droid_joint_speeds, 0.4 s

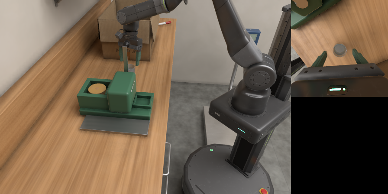R joints 56 44 67 11 67 -83, 365 -503 93, 16 7 -98, 38 -92 0, 84. Torso joints 479. Camera 908 359 662, -47 -63 -62, -80 60 -1

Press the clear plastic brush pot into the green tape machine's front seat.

[0.00, 0.05, 0.04, 0.01, -0.09, -0.02, 0.29, 0.000]
